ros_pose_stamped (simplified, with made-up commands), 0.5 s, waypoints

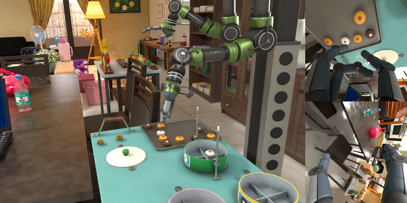R 475 -305 1146, 79 -17 -59, 58 -12 80, 126, tips 0 -75 146, 12 74 147, -12 74 147. L 449 329 908, 21 -11 -97, 23 97 -6, 6, tips 0 21 145, 12 -27 147, -12 22 98. Base. Camera 515 1289 1288, -2 -95 -31, -100 3 -3
right_pose: {position: {x: 0.4754, y: -0.3052, z: 1.1461}, orientation: {x: 0.694, y: 0.561, z: 0.283, w: 0.351}}
right_gripper: {position: 0.1261}
right_thumb: {thumb_x: 0.0000, thumb_y: -0.0749, thumb_z: 0.1456}
right_index: {index_x: 0.0115, index_y: 0.0737, index_z: 0.1467}
right_middle: {middle_x: -0.0115, middle_y: 0.0737, middle_z: 0.1467}
left_pose: {position: {x: 0.4490, y: 0.3292, z: 0.9080}, orientation: {x: 0.112, y: 0.986, z: -0.043, w: 0.112}}
left_gripper: {position: 0.0063}
left_thumb: {thumb_x: 0.0000, thumb_y: 0.0205, thumb_z: 0.1452}
left_index: {index_x: 0.0115, index_y: -0.0273, index_z: 0.1470}
left_middle: {middle_x: -0.0115, middle_y: 0.0215, middle_z: 0.0977}
base: {forward: 0.0000, left: 0.0000, turn_left: 0.000}

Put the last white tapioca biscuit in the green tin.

right_pose: {position: {x: 0.4752, y: -0.3051, z: 1.1462}, orientation: {x: 0.694, y: 0.561, z: 0.283, w: 0.351}}
right_index: {index_x: 0.0115, index_y: 0.0736, index_z: 0.1468}
right_middle: {middle_x: -0.0115, middle_y: 0.0736, middle_z: 0.1468}
left_pose: {position: {x: 0.4726, y: 0.2736, z: 0.8536}, orientation: {x: 0.298, y: 0.947, z: -0.064, w: 0.105}}
left_gripper: {position: 0.0066}
left_thumb: {thumb_x: 0.0000, thumb_y: 0.0206, thumb_z: 0.1451}
left_index: {index_x: 0.0115, index_y: -0.0276, index_z: 0.1472}
left_middle: {middle_x: -0.0115, middle_y: 0.0215, middle_z: 0.0979}
base: {forward: 0.0000, left: -0.0001, turn_left: 0.000}
